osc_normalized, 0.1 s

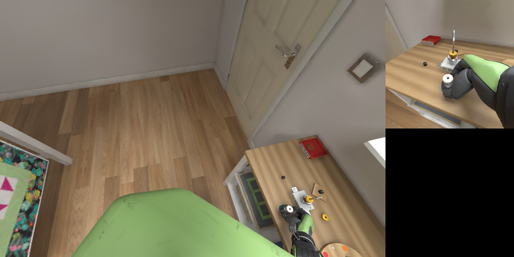R 351 -296 28, 37 39 -84, 73 -69 0, 18, tips 15 24 124, 16 71 125, 6 44 68, -10 40 61. Base. Camera 108 34 789, 44 26 -86, 51 -86 0

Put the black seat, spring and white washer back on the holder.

[0.007, -0.005, 0.079, 0.000, 0.000, 0.000, 0.94, 0.000, 0.000, 0.000, 0.000, 0.000, 0.000, 0.000, 0.000, -0.006, 0.000, 0.003, -0.010, 0.000, 0.000, 0.000]
